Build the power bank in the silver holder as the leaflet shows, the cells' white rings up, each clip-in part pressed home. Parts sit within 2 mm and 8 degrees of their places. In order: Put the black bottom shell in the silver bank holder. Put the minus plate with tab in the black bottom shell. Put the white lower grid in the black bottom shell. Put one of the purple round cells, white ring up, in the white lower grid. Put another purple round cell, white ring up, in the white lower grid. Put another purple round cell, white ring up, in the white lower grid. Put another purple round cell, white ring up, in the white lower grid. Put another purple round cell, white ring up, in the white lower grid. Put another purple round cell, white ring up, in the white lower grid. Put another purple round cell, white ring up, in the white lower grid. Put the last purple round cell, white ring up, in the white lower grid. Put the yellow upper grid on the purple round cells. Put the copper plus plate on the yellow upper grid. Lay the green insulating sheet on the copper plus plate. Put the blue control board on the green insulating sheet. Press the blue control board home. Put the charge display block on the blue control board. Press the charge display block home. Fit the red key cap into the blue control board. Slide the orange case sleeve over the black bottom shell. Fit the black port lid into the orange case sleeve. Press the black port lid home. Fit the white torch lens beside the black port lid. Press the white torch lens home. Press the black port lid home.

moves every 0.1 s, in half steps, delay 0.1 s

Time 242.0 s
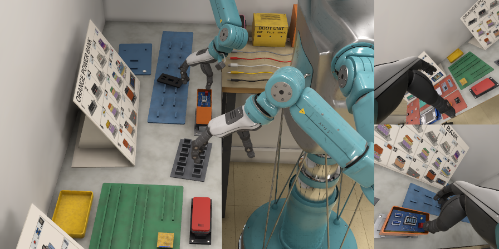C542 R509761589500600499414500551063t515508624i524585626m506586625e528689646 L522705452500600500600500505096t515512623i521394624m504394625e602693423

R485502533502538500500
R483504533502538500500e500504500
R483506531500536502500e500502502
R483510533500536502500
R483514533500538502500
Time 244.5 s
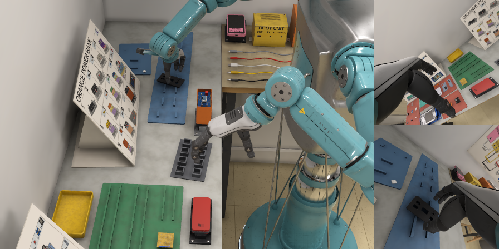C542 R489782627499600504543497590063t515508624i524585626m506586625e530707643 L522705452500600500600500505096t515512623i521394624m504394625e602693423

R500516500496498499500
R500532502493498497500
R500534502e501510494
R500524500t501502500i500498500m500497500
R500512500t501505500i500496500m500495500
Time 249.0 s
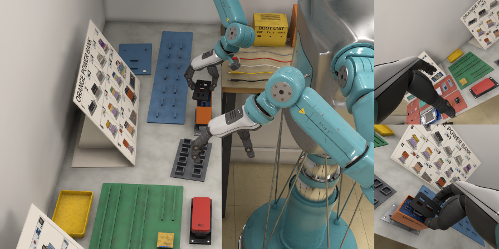C542 R515761582500600500401500513044t515516624i523575625m506575625e528687646 L522705452500600500600500505096t515512623i521394624m504394625e602693423

R506506489500486500500
R503504495500494500500
R500502498500498500500
hold
R500500500
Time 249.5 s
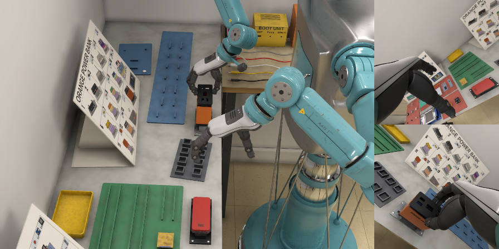C542 R516762579500600500400500504044t515516624i523575625m506575625e528687645 L522705452500600500600500505096t515512623i521394624m504394625e602693423

R500500500500500498500
R498502502498502490500
R497504505495502483500
R496508503496502486500
R498512500t502511498i500494499
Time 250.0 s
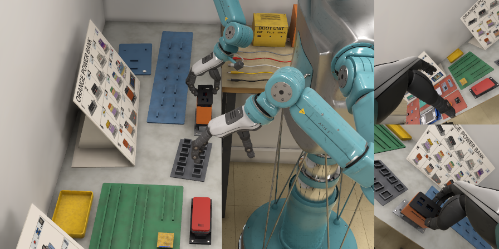C542 R515763580508600498400508505044t515516624i523575625m506575625e529687648 L522705452500600500600500505096t515512623i521394624m504394625e602693423

R501510496
R499504494
R497502496494500501500
R496504501490500502500
R498504502493500509500
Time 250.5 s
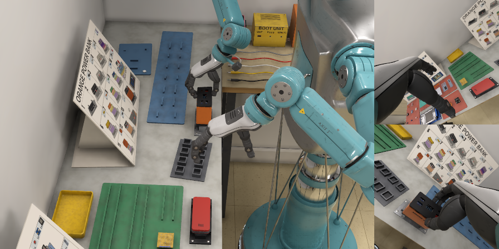C542 R515765579508600494400508505044t515516624i524574625m506575625e529689649 L522705452500600500600500505096t515512623i521394624m504394625e602693423

R502504500497500517500
R502502500498500514500e497502494
R500502502
R502500502
R502502502
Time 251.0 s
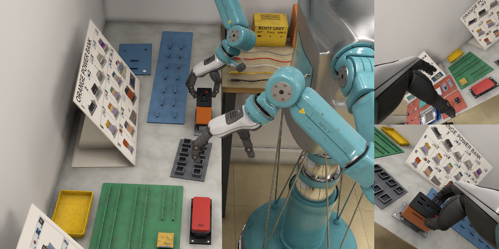C542 R515765580499600493400500504044t516516624i524574625m506575625e529690649 L522705452500600500600500505096t515512623i521394624m504394625e602693423

R502502500
R500504500
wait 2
R500500500t501508500i499496500m500497500
Rt500503500i500499500m500499500
Rt500499500i500501500m500501500
Rt500499500i500501500m500501500
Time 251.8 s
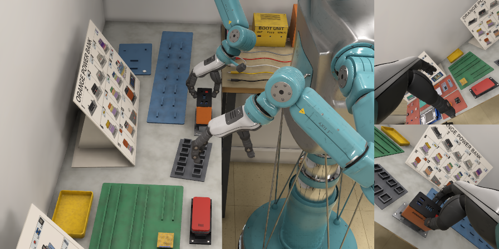C542 R515766580500600493400500504047t516514624i524576625m507576625e529690649 L522705452500600500600500505096t515512623i521394624m504394625e602693423

Rt500498500i500502500m500502500
R500498498t500498500i500502500m500502500
R501486496502500500500t500495500i500506500m500507500
R501476494506498499500t500496500i500506500m500506500
R500482488510498500500t500498500
R501494482512498500500
R500500486
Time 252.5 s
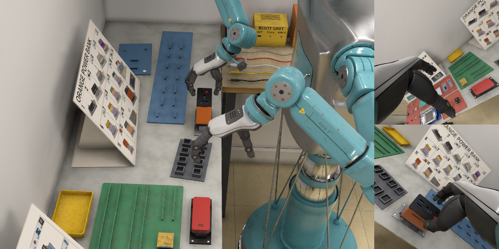C542 R516762578500600498400500504057t515510624i524582625m507583625e527688644 L522705452500600500600500505096t515512623i521394624m504394625e602693423

hold
hold
Rt500504500i500497500m500497500
Rt500510500i500492500m500491500
Rt500513500i500488500m500488500
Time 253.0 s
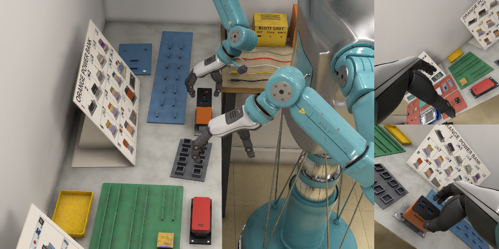C542 R516762577500600500400500503054t515512624i524581625m507581625e527688643 L522705452500600500600500505096t515512623i521394624m504394625e602693423

Rt500512500i500488500m500488500
Rt500510500i500494500m500495500
Rt500502500i500494500m500495500
Rt500503500m500496500
Rt500500499i500498500m500498500
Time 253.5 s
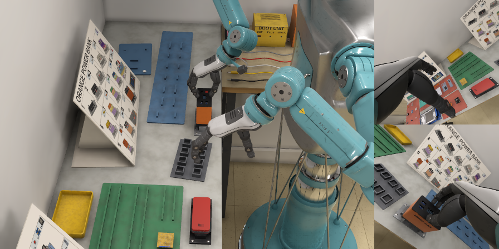C542 R516762577500600500400500503028t516526624i524568626m507568625e527688643 L522705452500600500600500505096t515512623i521394624m504394625e602693423

Rt500506499i499497499m500497499
Rt499500500i500499500m500499500
Rt500503499i500497499m500497499
R500508500t500505499i500497499m500496499
R500518500t500500501i500501500m500501500
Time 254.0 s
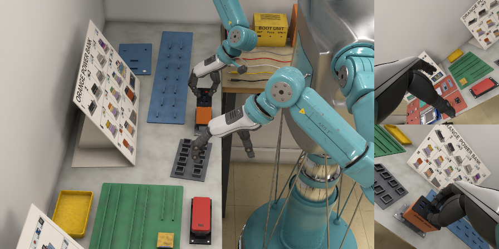C542 R516762577500600500400500503021t515529624i524564625m507565625e527688643 L522705452500600500600500505096t515512623i521394624m504394625e602693423

R502518500
R500518500t500497501
R500520502t500496501i500503501
R500522502t501495502
Rm500501501
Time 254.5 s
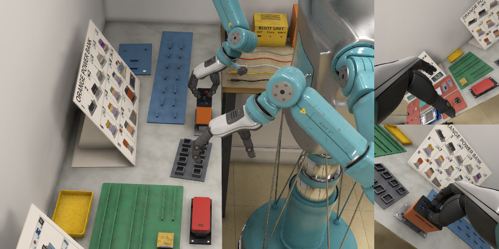C542 R516763576500600499400500503019t514531624i523565625m507565625e527689643 L523705452500600500600500505096t515512623i521394624m504394625e602693423

Rt502494502
Ri501503501
Rt503493502
Rt503492502m500502501
R501516504
R503510504t503491502i501503501
R502504502
R502498500
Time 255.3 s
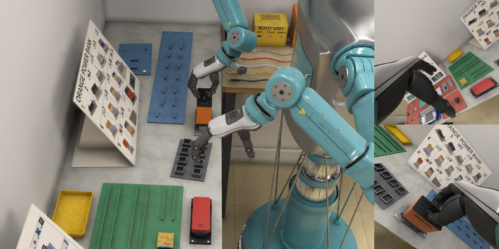C542 R515763577500600500400500503023t516528625i524566626m506566626e527689643 L522705452500600500600500505096t515512623i521394624m504394625e602693423

R502486500t502492501e499486496
R502476500t500496500i499500500m500500499e500478498
R500482500t499503499i499498499m500499499
Rt498506499
hold
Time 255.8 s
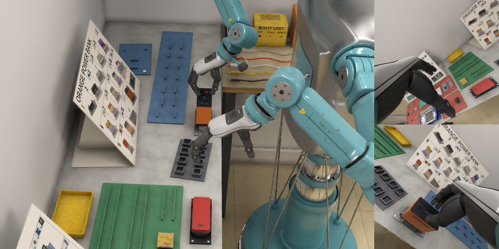C542 R516760577500600500400500503027t516524625i524566625m506566625e527686643 L522705452500600500600500505096t515512623i521394624m504394625e602693423

R500500500
hold
Rt500497501i500506502m500496498
Rt499485502i498519503m499484486
Rt500471501i496531501m499479469
Rt500468498i495532497m499481460
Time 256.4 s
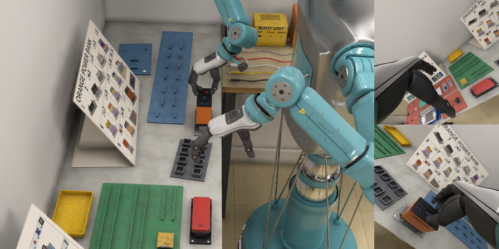C542 R516760577500600500400500503038t515514627i522584628m505551611e527686643 L522705452500600500600500505096t515512623i521394624m504394625e602693423

Rt501477497i493520496m501493465
Rt500485496i495511496m501499480
Ri497505498
Rt500496499m500500497
hold
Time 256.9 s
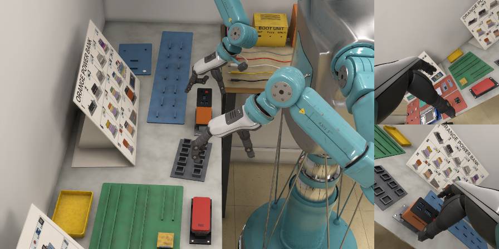C542 R516760577500600500400500503071t515488623i516604624m506543575e527686643 L522705452500600500600500505096t515512623i521394624m504394625e602693423

hold
hold
R487502518500508500500t500503501i500496501
R472504539500516498500t500508501i500491501
R455510560500522498500t500511501i500487501
R441514576500528498500t500512501e524500551
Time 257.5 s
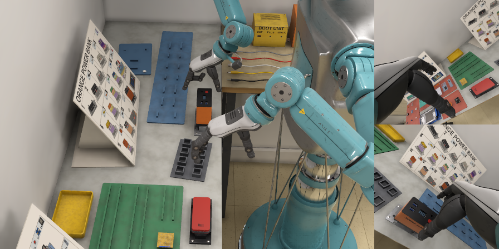C542 R510761584501600500401501513059t516495624i516594626m506543575e529686649 L522705452500600500600500505096t515512623i521394624m504394625e602693423

R436518585500532498500t500510498i500491492e526502553
R433520589500534498500t500511492i500490485e525504547
R433526589499534496500t500512485i500489483e522508537
R433526587499534496500t500510484i501490488e519508529
R434530587500534498500t500509489i501490495e513512520
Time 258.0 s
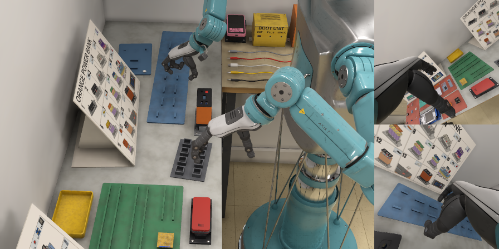C542 R493767607504600498409504542032t516513612i516577609m506543575e535687660 L522705452500600500600500505096t515512623i521394624m504394625e602693423

R436534587500534500500t501512495i501490499e510516515
R436538585500532498500i500495500e505520507
R436538583500532498500t502509499i501495500e500520498
R438542582498532498500t500502498i501495498m500500499e497524492
R438542582498530500500t499496500i500498500
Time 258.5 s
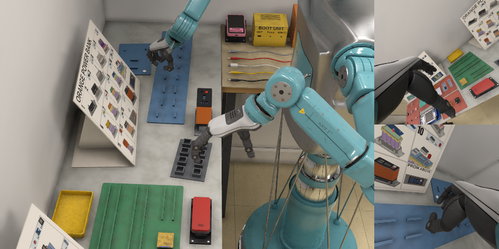C542 R477776627505600496425507565015t517526607i517568608m506543575e537691662 L522705452500600500600500505096t515512623i521394624m504394625e602693423

R441544580500530500500t500499500i500499500
R446544571500528500500t501502501
R457534551498520500500t501504500m500500501
R471524535500514500500t500505498i501494498m500501500
R486512516t501513495i502487494m500500497
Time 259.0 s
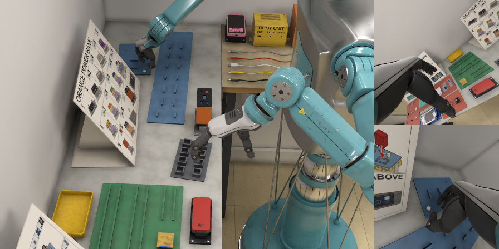C542 R463787646506600493443509582012t517527606i518565607m506543574e534701655 L522705452500600500600500505096t515512623i521394624m504394625e602693423

Rt500502500i500498500m500501500
Rt500498501i499505502m500500501
hold
R500504500
R500520500500498500500
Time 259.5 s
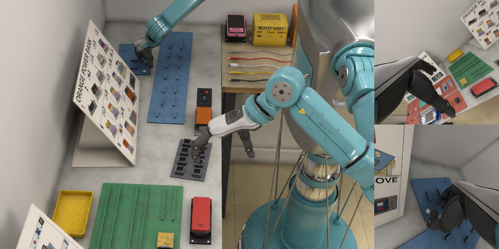C542 R463787647505600494444508582011t517529606i517565607m506544574e534702654 L522705452500600500600500505096t515512623i521394624m504394625e602693423

R500536498
R500536500500498500500
R500526500
R500512500
hold
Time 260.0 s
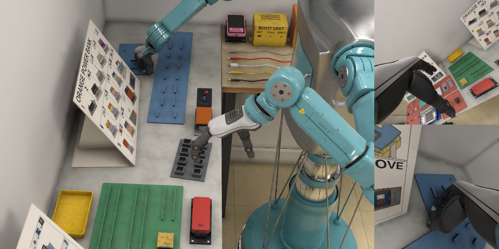C542 R463794647506600494442508581011t517528606i517566607m506544574e533706652 L522705452500600500600500505096t515512623i521394624m504394625e602693423

hold
R500502500t500502501i500498501
Rt500504501i500496501
Ri500496500
Rt500504500i501495500
Ri501495500
Ri501495500
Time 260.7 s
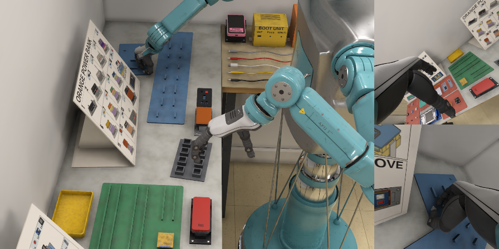C542 R463794647505600494443508581005t518532607i518562608m506544574e533706652 L522705452500600500600500505096t515512623i521394624m504394625e602693423

Rt500502500i500495500
Rt500502500i500495500
Rt500503500i500495500
Rt500503500i501495500
Rt500500499i500498499
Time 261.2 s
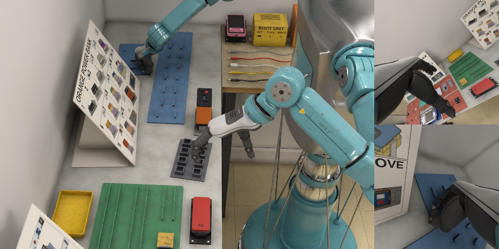C542 R463794647505600494442508581000t517535607i518557609m506544574e533706652 L522705452500600500600500505096t515512623i521394624m504394625e602693423

Rt501502497i501496497m500500497
R500500498t501503497
R500488500t500505498i501495498m500500497e499486504
R500474498500498500500t500505498m500500497e500476512
R507470493500490500500m500500497e506474523
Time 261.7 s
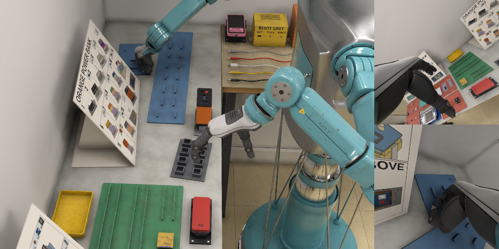C542 R463793647505600494442508581000t518534607i519556608m506544571e533705652 L522705452500600500600500505096t515512623i521394624m504394625e602693423

R515474481500480500500m500500497e511474529
R522478472500470500500e515474532
R525482468500464500500i501495497m500500497e515476532
R527482465500462500500
R527484465500460500500
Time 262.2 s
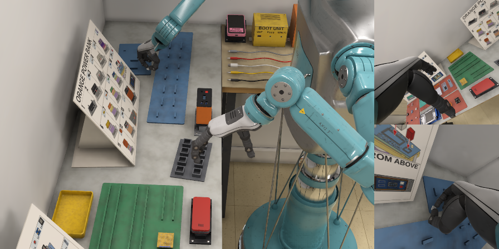C542 R468787640506600496424508565000t518534607i519556609m506544567e536699659 L522705452500600500600500505096t515512623i521394624m504394625e602693423

R527482463498460498500m500500497
R527482463498462498500
R527482463500462500500
R529484465500462500500m500501499
R529484465500462500500e513480516
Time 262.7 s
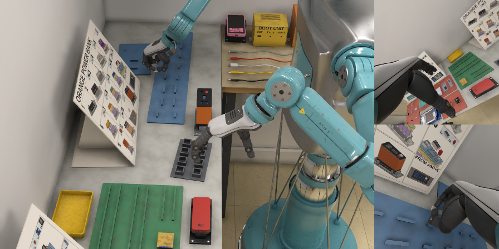C542 R476781630507600498405508531000t518534607i519556608m506544563e541694667 L522705452500600500600500505096t515512623i521394624m504394625e602693423

R527484465500462498500
R527482463500462498500
R529484463498462498500
R527482465498460500500
R527482465500460500500
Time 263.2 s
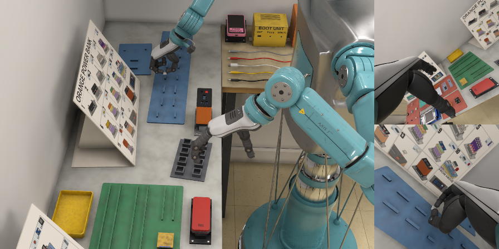C542 R483777620508600501400508495001t518534607i519556608m506545563e544690671 L522705452500600500600500505096t515512623i521394624m504394625e602693423

R527484465500462500500
R527484463500462498500
R529486463500462498500e505496505
R529486463500462500500e505496505
R529488465500462500500e500490500
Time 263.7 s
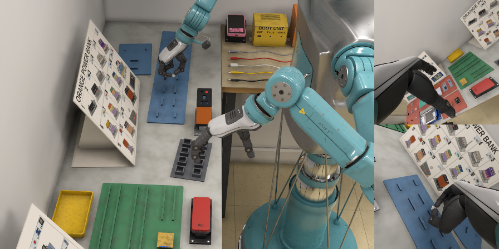C542 R491773611507600504408508461001t518534607i519556608m506545563e545688672 L522705452500600500600500505096t515512623i521394624m504394625e602693423

R527486465498462500500
R527488465498462498500e500494500
R527488465500462498500e498496498
R529488465500460498500
R529488463500460500500
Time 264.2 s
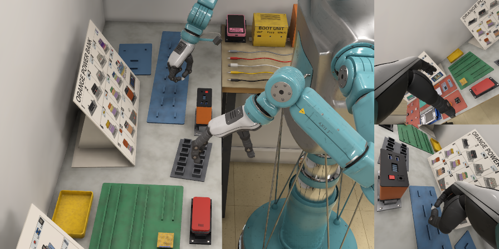C542 R497769603506600505425508434001t518534607i519556608m506545563e545686672 L522705452500600500600500505096t515512623i521394624m504394625e602693423

R527488463500462500500e493494493
R529488465500462500500e493502491
R529488465500462498500
R529488463500460498500
R527492463500460500500
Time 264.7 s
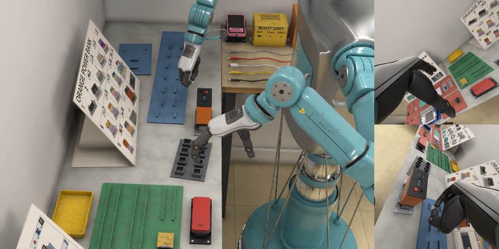C542 R505766593504600507453508412001t518534607i519556608m506545563e542684669 L522705452500600500600500505096t515512623i521394624m504394625e602693423

R527494465500462500500
R527496467500464498500
R526498470500466498500
R519502477500474500500
R510504484498484500500
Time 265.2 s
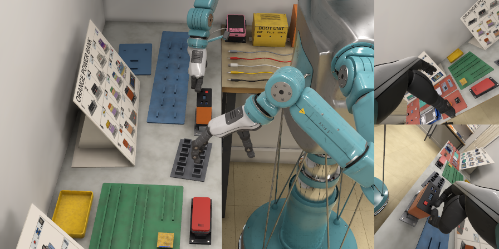C542 R512765584501600508485508401001t518534607i519556608m506545563e538684664 L522705452500600500600500505096t515512623i521394624m504394625e602693423

R503502493498492500500
hold
hold
R500504500
R500508500
